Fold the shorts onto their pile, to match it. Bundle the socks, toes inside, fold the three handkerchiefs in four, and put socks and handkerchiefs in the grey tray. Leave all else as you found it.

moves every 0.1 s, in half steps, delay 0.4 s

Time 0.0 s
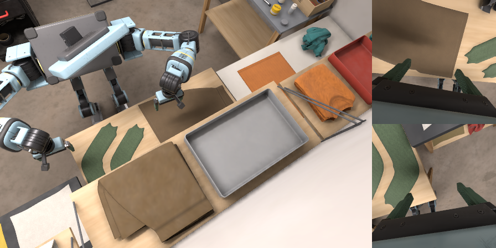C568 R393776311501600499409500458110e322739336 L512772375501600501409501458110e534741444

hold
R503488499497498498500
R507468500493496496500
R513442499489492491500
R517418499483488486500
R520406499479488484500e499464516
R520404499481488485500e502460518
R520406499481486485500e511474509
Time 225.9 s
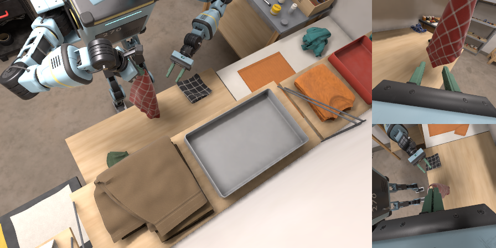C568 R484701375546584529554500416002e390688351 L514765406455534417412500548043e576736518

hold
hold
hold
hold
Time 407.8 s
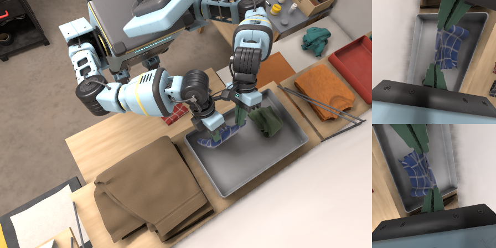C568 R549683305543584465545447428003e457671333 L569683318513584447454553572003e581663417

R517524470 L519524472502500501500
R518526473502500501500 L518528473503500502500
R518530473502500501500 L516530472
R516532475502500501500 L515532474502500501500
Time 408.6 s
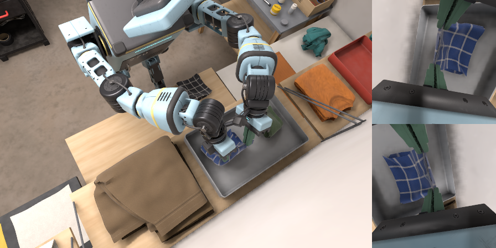C568 R558693292540586469547452426003e472677339 L578693305511586451453548574003e571672404

R509538487 L507538486
R507532490 L507532490
R503522492 L504524493502500501500
R501512498
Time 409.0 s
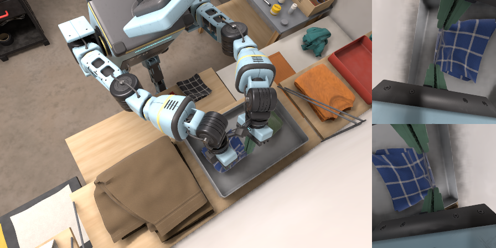C568 R560701287539587471547454425003e478681342 L581701300510587452453546575003e567677399

L498502499
hold
L502500501
hold
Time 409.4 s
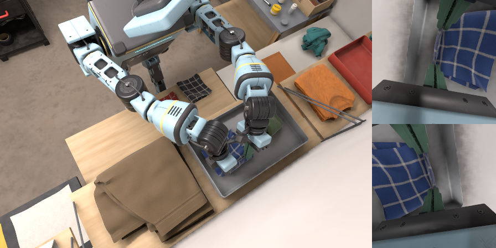C568 R562708285539588471548454425003e480684342 L583708298509588453453546575003e566681397

hold
hold
R502498497498500499506 L501498498497500498506
R503496495497500498514 L502496497495500497514
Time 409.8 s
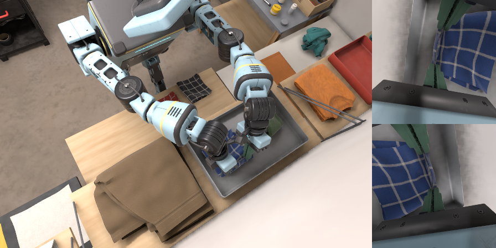C568 R562708285539587471548454425003e480684342 L582708298509588453453545576003e566682396

R504496493493500496500 L503496495493500496500
R503496492492500495509 L504496493493500496509
R503496492493500496500 L505496492492500497500
R504496493493500496500e488494492 L504496493492500497500
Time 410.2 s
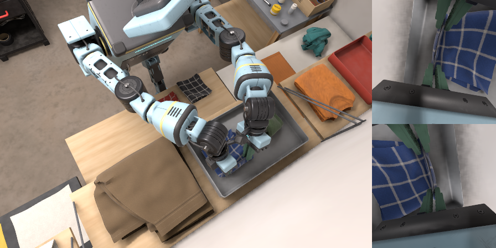C568 R562708284540587471547453425014e480684342 L583708297510587452453547575014e567681397

R505498496493500496500 L505498496493500496500
R501500498495500497500 L502500497495500497500
R503500495497500498500 L503500492495500497500
R506502487495500497500 L508500488495500497500
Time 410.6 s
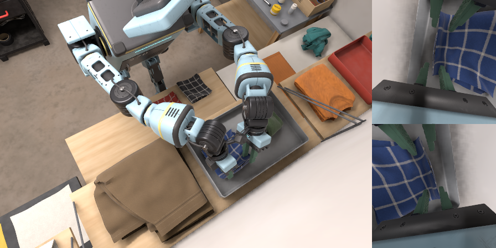C568 R563707283543584466545448428026e477685339 L583707296512584447455552572025e570681399

R510500488493500496500 L509500487493500496500
R509500487493500496500 L508500488493498496500
R508498488493500496500 L508498488493498496500
R505496489493500496500 L507496490493500496500
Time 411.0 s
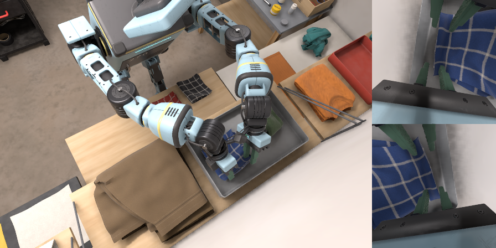C568 R564707282544581463544444430026e474684337 L584707294515581443456557570026e572681400

R504488493 L504490493
R500480500 L501482498
R496468509502500501500 L495468508502500501500
R489460517505500503503 L488458518505500503503
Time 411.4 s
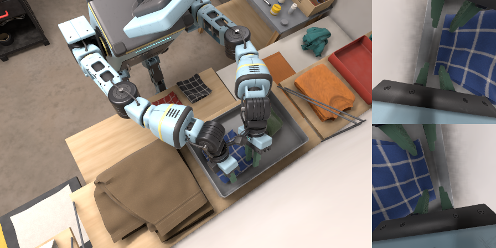C568 R566707279547578459542439433026e475685337 L586707292518578440458561567026e572682400

R483450530508500505500 L481450528508500505500
R477444535510500507504 L477444535510500507500
R473444542510500507500 L474444543510500507500
R473452545508500505500 L472452544508500505500
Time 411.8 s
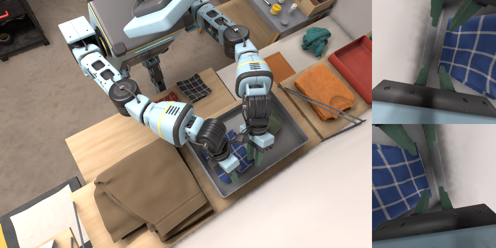C568 R565702279547578459542439433026e475684338 L586701292518578440458561567026e571680400

R478462538507500504500 L478462538507500504500
R481476528505500503500 L481476528505500503500
R490488515 L492488516
hold
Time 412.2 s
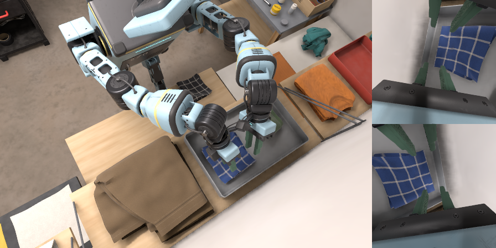C568 R560690288544583464545446429030e475677341 L581690301514582445455555571029e569673402

L500500500
hold
R499500502
hold
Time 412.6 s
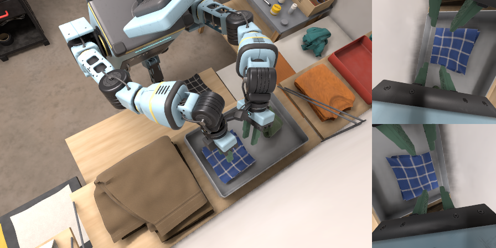C568 R557685293542584466546448428030e471673340 L577685306512584447454552572029e571669406

R495498508 L495498508500500500503
R485492523e468488484 L484492525
R472486544500500500503e444482476 L472486546
R460484565498500499500 L459484566498502499500
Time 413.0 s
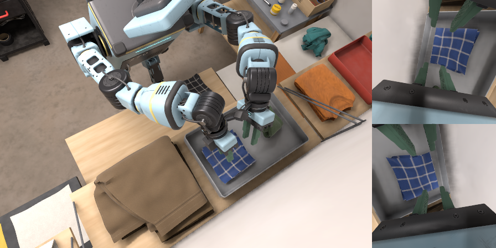C568 R557685293542584467546448428030e471673340 L577685306512584447454552572029e571669406

R452488576 L452486576e544468565
R449494581 L452492581
R448500583505502503500 L451500583504502501500
R447508585512504508500e459488493 L451508583511508505503
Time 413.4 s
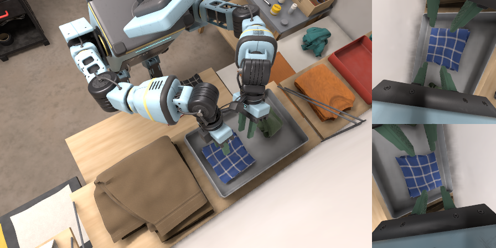C568 R552683300542584466546448428033e464671337 L573683313513584447454552572032e576666411

R449518586515506510500e467490495 L450518580518512509500
R450528584518506512500e474498495 L453528579521514511500
R455546576521506511500e482510491 L457544572521514511500
R464564562520504510500e482522484 L465562561520512510500
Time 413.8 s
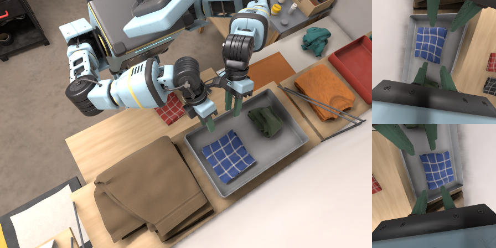C568 R541682318541585467545449427033e450669331 L561682331512584448456552573032e585660425

R472580551517500511500e487532480 L471578548518510509500
R478590541517498511500e494540480 L477590540517508507500
R483592534516500508500e494544480 L481592536516506505500
R483594534514498507500e492544480 L484592535513504506500
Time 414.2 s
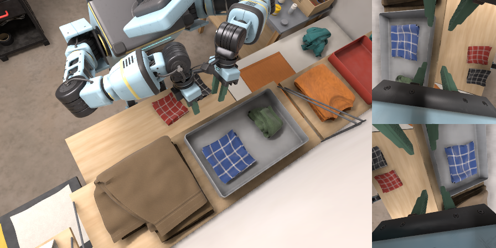C568 R530690335534591476545462419033e443668330 L552690347500591459460537583035e590661432

R486590532510496507500 L485590533511502505500
R488594530510496507500 L486594532511500505500
R489594528508498505500 L489594528509500504500
R489594524508498505500e499544487 L490594527509500504500
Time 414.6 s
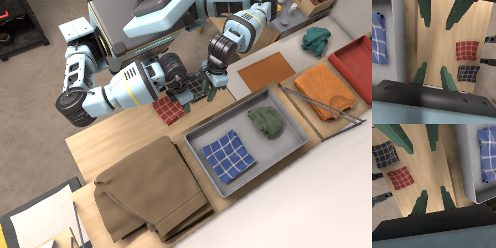C568 R525710344527595487547475416033e441677325 L547710356494595470463525589035e596668433

R489594524508496505500e499544490 L487592527509500504500e512534493
R489594524509496504500e499550490 L489594528509500504500
R490590522509496504500 L488590526507500504500
R489596524508496505500 L490596527509498504500
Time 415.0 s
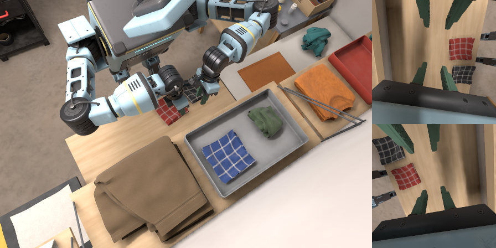C568 R523731351523597494550483415033e441687322 L544731363491597478462517591035e600676432

R491592525508496505500 L490592527509496504500
R491592525510496507500 L487592527509496504500
R490592522510498507500e509550501 L487594527511496505500
R491590521508498505500e506548502 L488592526510496507500e500546486
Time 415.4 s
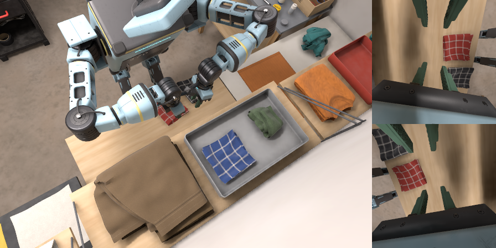C568 R520752356520598502553491416033e441698320 L541752369487598484462510592035e603684430

R491588521508496505500e507552504 L491590525508496505500
R491586521508496505500e506552506 L491586525509496504500e502568494
R491580518508498505500e505548508 L490580522508496503500e506598506
R493564514507498504500e505538508 L493566517506496502500e505590510
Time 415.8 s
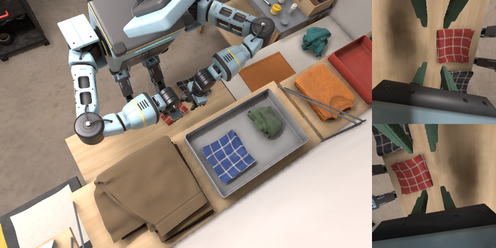C568 R518772361515599509555499417033e443710319 L538773375484598492459501591035e604695427

R496544509503498502500e504526505 L496546514503498502500e500554507
R497522505 L497522505502500501500e501524506
L499506502e501508503
R500500500 L500500500e500498500
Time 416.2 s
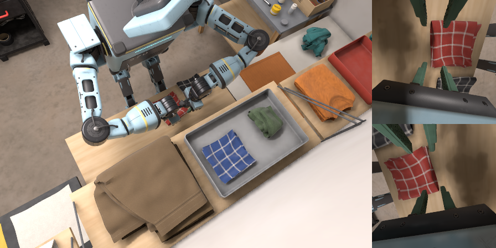C568 R517791365510598516557507418033e444721321 L536791380482598498456494590035e604711426

hold
R500506500 L498506499500500500503
R499526497 L496526499e496530502
R498542496 L494542501e493544503
